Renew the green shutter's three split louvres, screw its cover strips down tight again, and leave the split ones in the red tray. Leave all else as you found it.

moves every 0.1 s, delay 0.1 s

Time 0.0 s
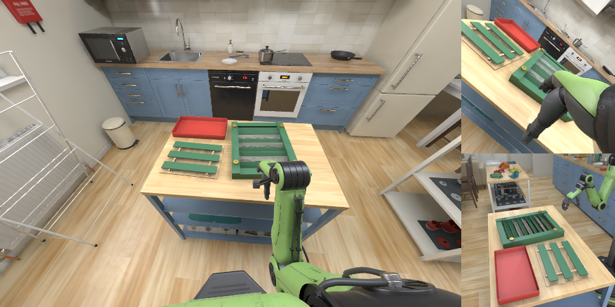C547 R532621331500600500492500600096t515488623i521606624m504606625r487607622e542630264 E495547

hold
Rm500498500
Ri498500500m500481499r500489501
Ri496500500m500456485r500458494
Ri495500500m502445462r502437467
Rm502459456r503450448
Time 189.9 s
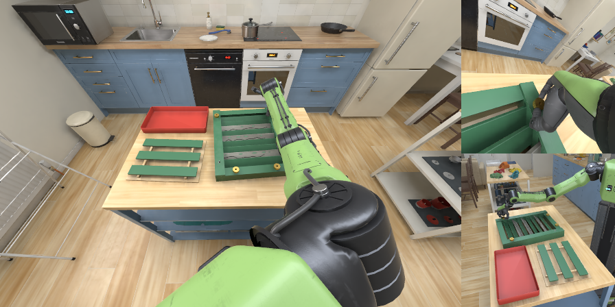C552 R557629425500600500568500573012t517527606i518564608m507543572r490541564e551588333 E465552

Rm500500497r500500497
R499500499i500498499m500500497
Rr500501498
Ri500497499
Rt500501500m500500499
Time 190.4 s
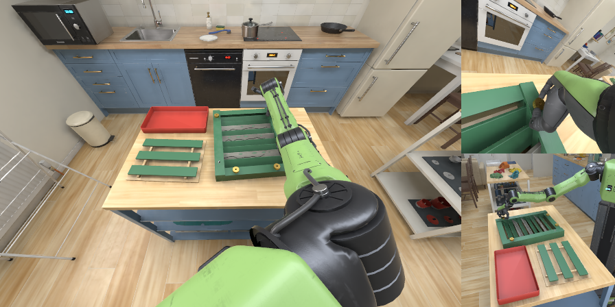C552 R557629425500600500568500573012t517528606i517565608m507544568r490541560e551588333 E465552

Ri501496499m500501498r500500499
Rt500502499r500501498
Rm500501498
Rm500500498r500501498
Rt499500500
Rr500499500
Rm500500501
Rt500501499
Rt500502499i500495498m499500500r500501500
Rm500500499r500501499
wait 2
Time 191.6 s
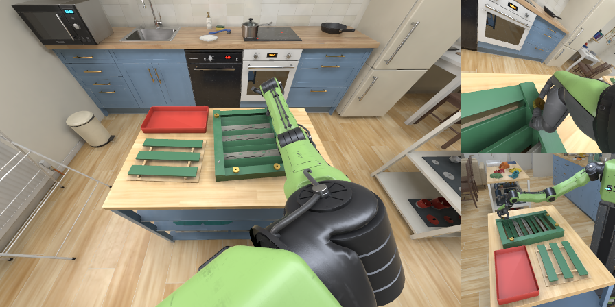C552 R557629425500600500568500573011t517528606i517565608m507544565r490542557e551588333 E465552

Rt500502499i500499499m500500502r500500502
Rt500498500i500504500
Rt500497500i500504500m499500503r500499503
Ri500503500m500500503
Rm500500503r500499502
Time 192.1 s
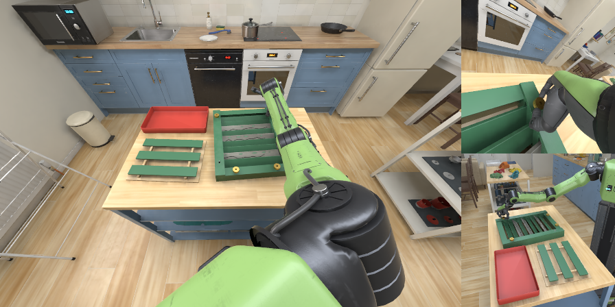C552 R557629425500600500568500573016t517526606i517569608m506544568r490542560e551588333 E465552

Rr500500502
Ri500499500m500500502r500500502
Rt500502500i500497500
Rt500505499i501493499r500500501
Rt500507499i501492499
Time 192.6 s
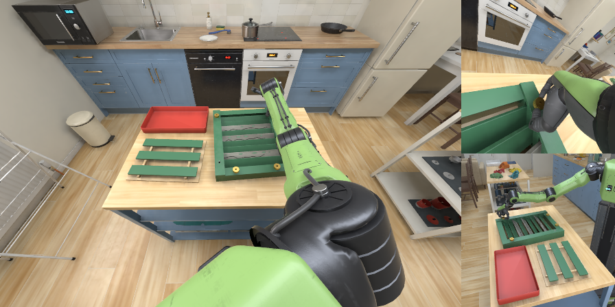C552 R557629425500600500568500573013t517527606i517567608m506544571r490541563e551588333 E465552

Rt499506498i501493498m500500501r500500501
Rt498505499i501494498
Rt497505499i503494498
Rt496506499i504494498
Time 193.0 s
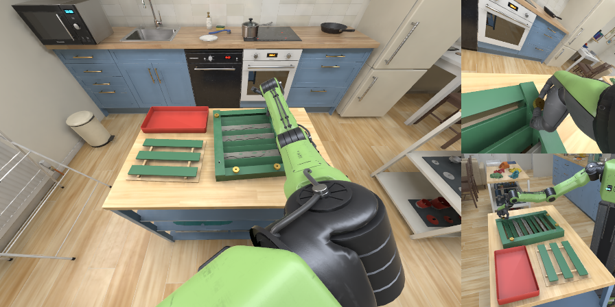C552 R557629425500600500568500573011t516529606i518565608m506544572r490541564e551588333 E465552

Rt496506498i505493498
Rt495507498i504493498
Rt496507498i503492498
Rt497507499i502493498
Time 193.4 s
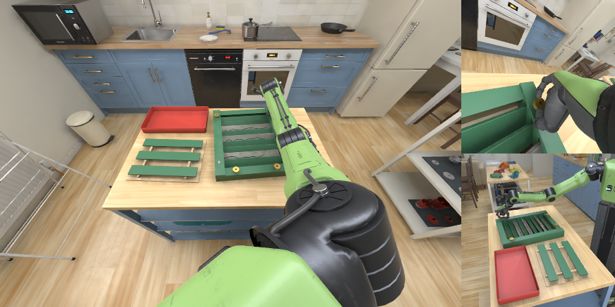C552 R557629425500600500568500573007t509531606i526563608m506544572r490541564e551588333 E465552

Rt498507499i501493498r500500501
Rt497501500i503499500
Rt496497500i503503500
Rm500500501
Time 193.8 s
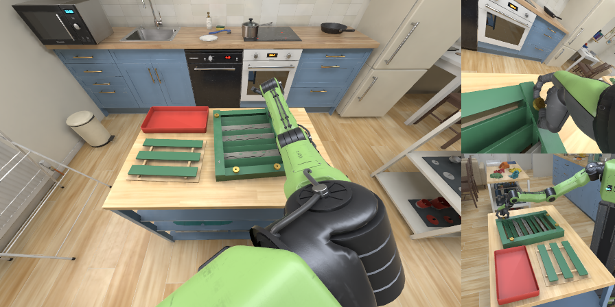C552 R557629425500600500568500573006t505532606i530561608m506544572r490541564e551588333 E465552

Rt501496500i499505500
Rt507496500i494505500
Rt512496500i489505500
Rt512497500i489503500
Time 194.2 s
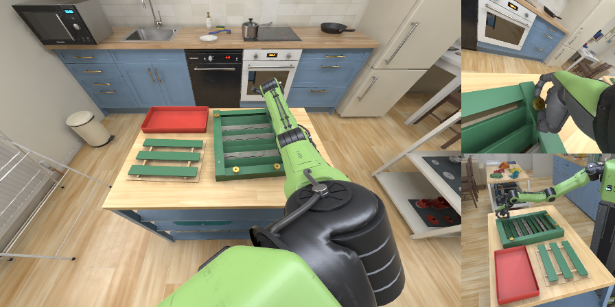C552 R557629425500600500568500573014t510527606i525568608m506544573r490541565e551588333 E465552

Rt507500499i493499499
Rt503503499i497495499
Rt501506498i500492498
Rt499506499i501493498
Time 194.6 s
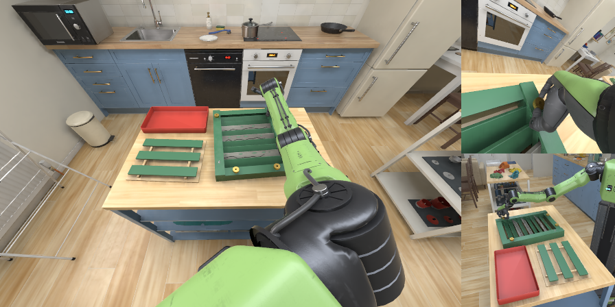C552 R557629425500600500568500573012t517528605i518566608m506544573r490541565e551588333 E465552

hold
Rt498505499i502494498
Rt497505498i503494498
Rt496506498i504494498
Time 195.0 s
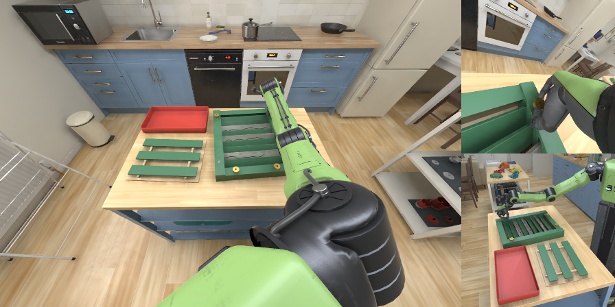C552 R557629425500600500568500573010t515529606i519565608m506544573r490541565e551588333 E465552

Rt496506498i505493498
Rt496507499i504493498
Rt497507499i503493498
Rt497507499i501493498
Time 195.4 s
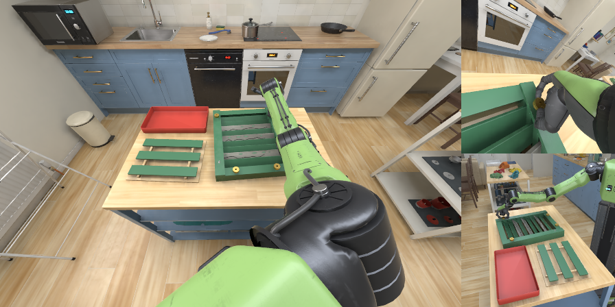C552 R557629425500600500568500573007t509532606i527562608m506544573r490541565e551588334 E465552

Rt496501500i502498500
Rt496499500i503501500
Rt496496500i503504500
Rt499496500i501504500
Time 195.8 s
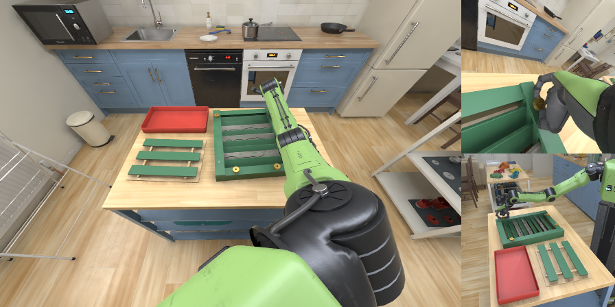C552 R557629425500600500568500573007t503531606i531562608m506544573r490541565e551588333 E465552

Rt505496500i496505500
Rt511496500i491505500
Rt513497500i489504500
Rt509499500i491501500
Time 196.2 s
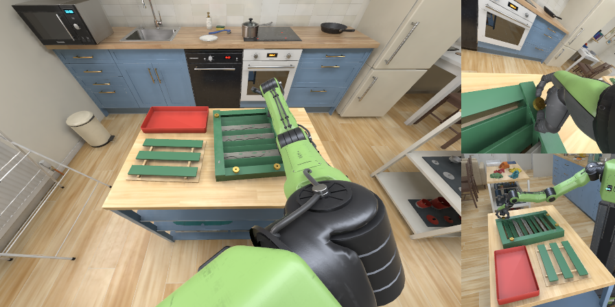C552 R557629425500600500568500573015t513526606i522569608m506544573r490541565e551588333 E465552

Rt504502499i495497499
Rt502505499i499493499
Rt501507499i501492498
Rt499506499
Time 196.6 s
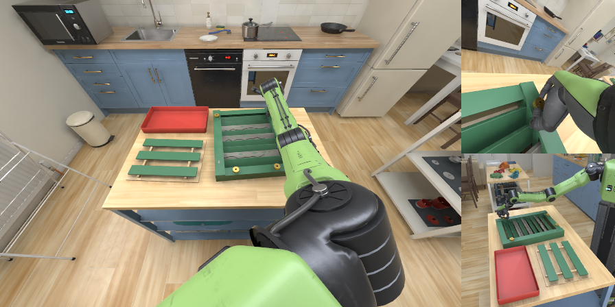C552 R557629425500600500568500573011t517529606i518565608m506544573r490541565e551588333 E465552

Rt498505499i502494498
Rt497505498i503494498
Rt497505498i504494498
Rt496506499i504494498
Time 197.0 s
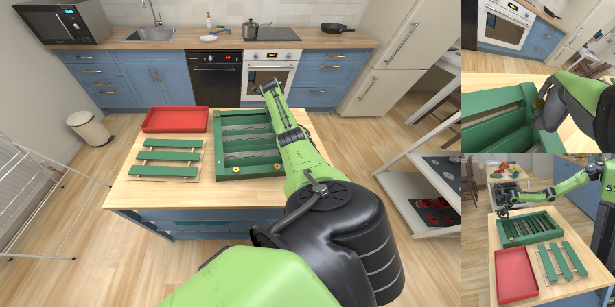C552 R557629425500600500568500573010t514530606i521564608m506544573r490541565e551588333 E465552

Rt496507499i504493498
Rt496507499i503493498
Rt497507499i502493498
Ri500493498
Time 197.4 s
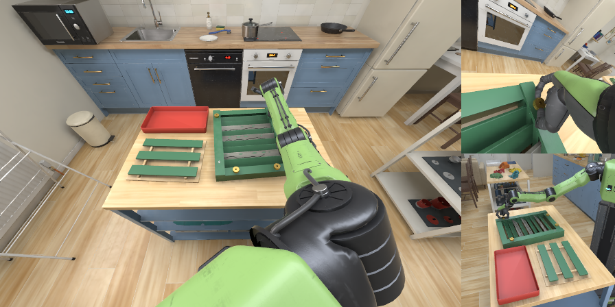C552 R557629425500600500568500573006t507532606i528561608m506544573r490541565e551588334 E465552

Rt497500500i503500500
Rt496497500i503503500
Rt497496500i503504500
Rt502496500i498505500
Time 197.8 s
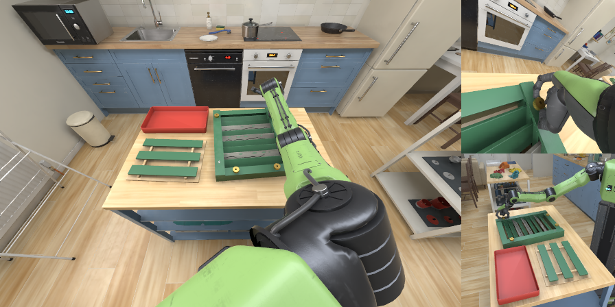C552 R557629425500600500568500573008t503531606i531563608m506544573r490541565e551588333 E465552

Rt508496500i492506500
Rt512496500i488505500
Rt511498500i490502500
Rt507500499i494498499
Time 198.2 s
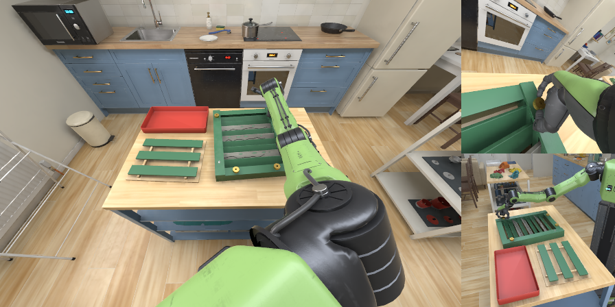C552 R557629425500600500568500573016t515526606i520569608m506544573r490541565e551588333 E465552

Rt503504499i498494499
Rt501507498i500492498
Rt499506499i501493499
Rt498505499
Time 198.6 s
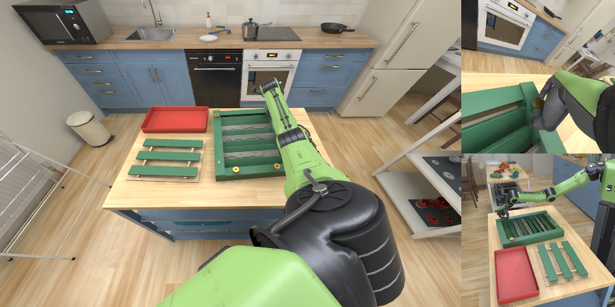C552 R557629425500600500568500573011t518529606i518565608m506544573r490541565e551588333 E465552

Rt497505499i502495498
Rt496505499i503494498
Rt496506499i505494498
Rt496506498i505493498
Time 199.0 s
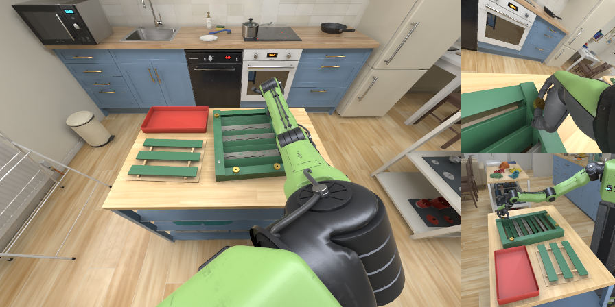C552 R557629425500600500568500573009t513530606i521564608m506544573r490541565e551588333 E465552

Rt496507498i504493498
Rt496507498i502493498
Rt498507498i501493498
Rt497501500i503499500
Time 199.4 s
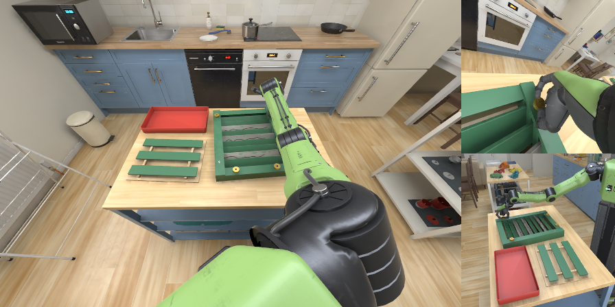C552 R557629425500600500568500573005t507532606i528561608m506544573r490541565e551588333 E465552

Rt496498500i503502500
Rt496496500i503504500
Rt499496500i500504500
Rt506496500i495505500
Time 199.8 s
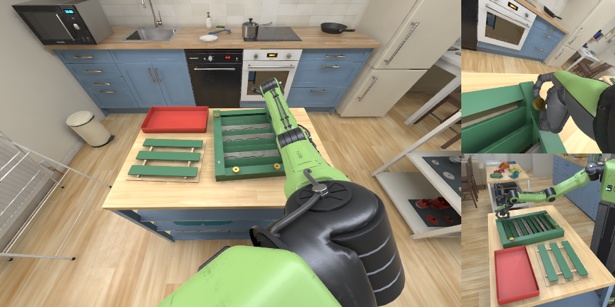C552 R557629425500600500568500573010t503530606i531564608m506544573r490541565e551588333 E465552

Rt512496500i490505500
Rt513497500i489504500
Rt509499500i492500500
Rt504503499i496496499
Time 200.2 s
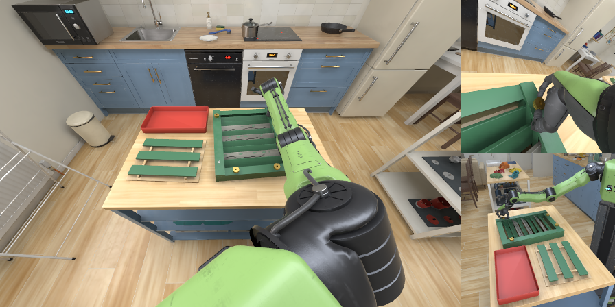C552 R557629425500600500568500573016t517526606i519569608m506544573r490541565e551588333 E465552

Rt501506499i499492498
Rt500507499i500492498
Rt498505499i501494498
Ri502495499
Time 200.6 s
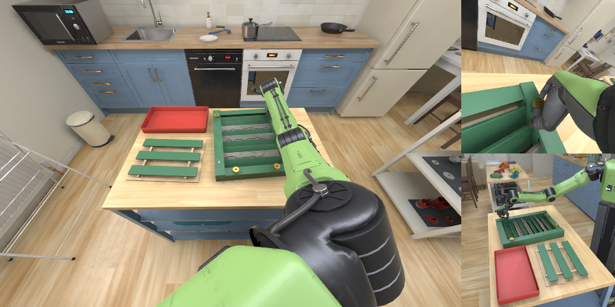C552 R557629425500600500568500573011t517529606i518565608m506544573r490541565e551588334 E465552

Rt496505498i503494498
Rt496505498i504494498
Rt495506499i504494498
Rt495507499i504493498
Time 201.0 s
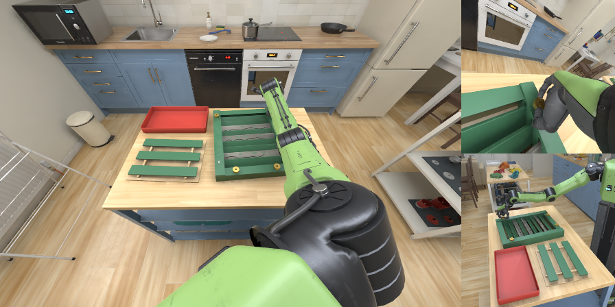C552 R557629425500600500568500573009t512530606i522564608m506544573r490541565e551588333 E465552

Rt496507499i503493498
Rt497507499i502492498
Rt499507498
Rt496499500i503500500
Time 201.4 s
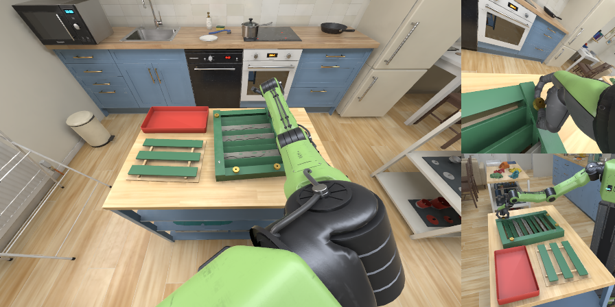C552 R557628425500600500568500573005t506533606i528561608m506544573r490541565e551588333 E465552

Rt496497500i504503500
Rt498496500i503504500
Rt503496500i497506500
Rt509496500i491506500
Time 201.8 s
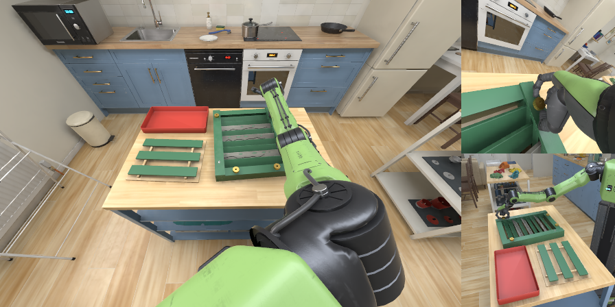C552 R557629425500600500568500573010t504529606i531565608m506544573r490541565e551588333 E465552

Rt513496500i488505500
Ri491501499
Rt506501499i495497499
Rt502505499i498493499
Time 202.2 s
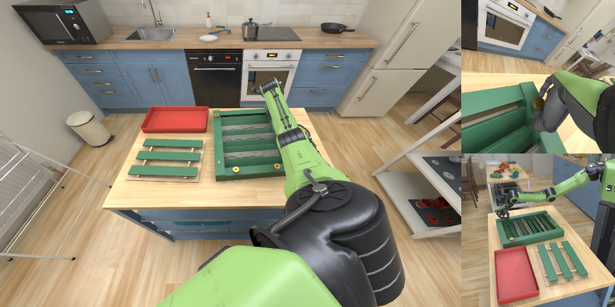C552 R557629425500600500568500573015t517526606i518568607m506544573r490541565e551588333 E465552

Rt501507499i500492499
Rt499506499
Rt498505499i502495498
Rt497505498i503495498
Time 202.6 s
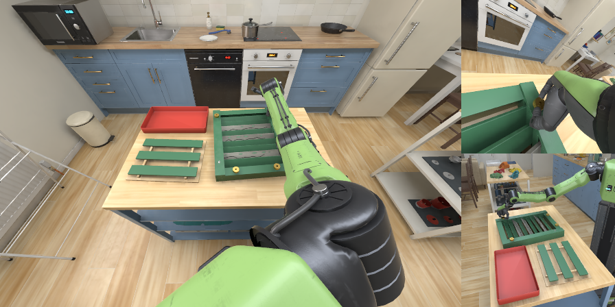C552 R557629425500600500568500573010t517530606i518565608m506544573r490541565e551588334 E465552

Rt496505498i504494498
Rt496505498i504494498
Rt496506499i504493498
Rt496507499i503493498
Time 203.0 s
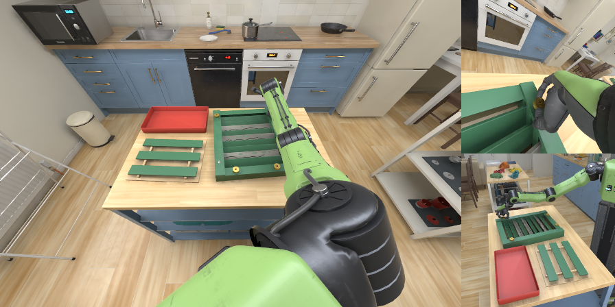C552 R557629425500600500568500573009t511530606i524564608m506544573r490541565e551588333 E465552

Rt496507499i502493498
Rt498507498i501493498
Rt497501500i503499500
Rt496497500i503502500
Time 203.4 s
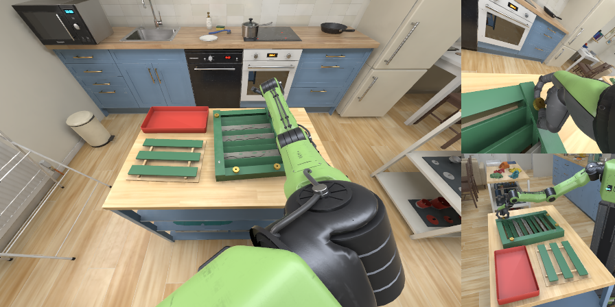C552 R557629425500600500568500573004t506533606i529560608m506544573r490541565e551588333 E465552

Ri503504500
Rt501496500i500505500
Rt507496500i494506500
Rt512496500i489505500
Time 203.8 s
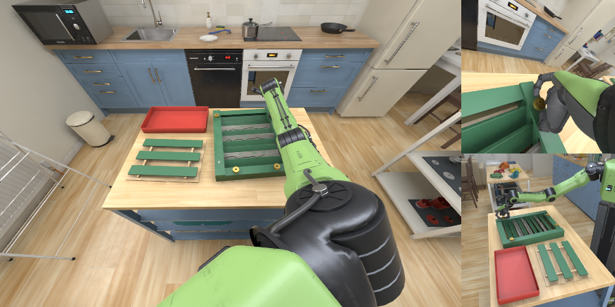C552 R557629425500600500568500573012t506529606i529566608m506544573r490541565e551588333 E465552

Rt512497500i489503500
Rt508500499i493499499
Rt503503499i497495499
Rt501506499i500492499
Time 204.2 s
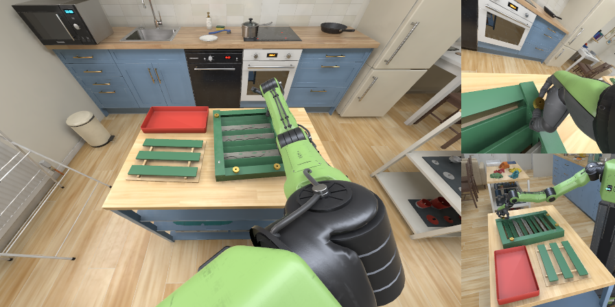C552 R557629425500600500568500573014t518527606i518567607m506544573r490541565e551588333 E465552

Rt499506499i501492499
hold
Rt498505499i502495498
Rt497505499i503495498
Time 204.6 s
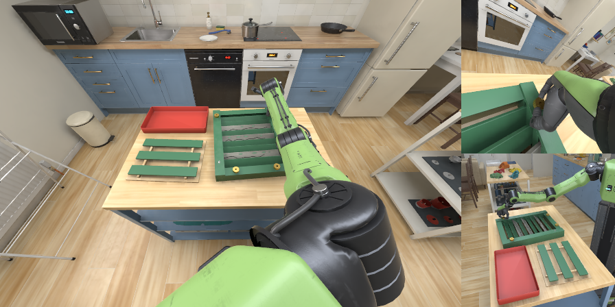C552 R557629425500600500568500573010t517529606i519564608m506544573r490541565e551588334 E465552

Rt496506499i504494498
Rt495506498i504494498
Rt495507498i503493498
Rt496507498i503493498
